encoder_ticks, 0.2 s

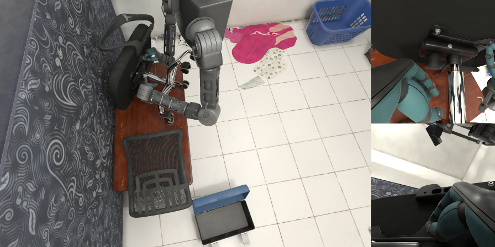R joints -4 23 -68 70 -136 -107 144, 293 -107 685, 97 12 20, -19 -9 98, 0, tips 19 45 122, 17 53 124, 7 45 64, -10 42 57. L joints 2 41 -35 115 64 -73 33, 287 95 667, -69 -38 -62, -73 42 55, 22, tips 15 -29 124, 21 -66 126, 4 -66 125, -12 -66 122. Torso joints 243. Base. Camera 322 794 1839, -12 -32 -94, -95 32 1
1997,2311,1273,2840,498,830,3681,0,19,45,122,17,53,124,7,45,64,-10,42,57,2073,2513,1645,3357,2777,1214,2421,22,15,-29,124,21,-66,126,4,-66,125,-12,-66,122,243,0,0,2048

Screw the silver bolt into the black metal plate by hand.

1997,2312,1276,2841,503,830,3680,9,15,28,124,15,65,125,7,44,71,-10,41,63,2074,2512,1645,3356,2777,1214,2422,22,15,-28,124,21,-66,126,4,-66,124,-12,-66,122,243,0,0,2048
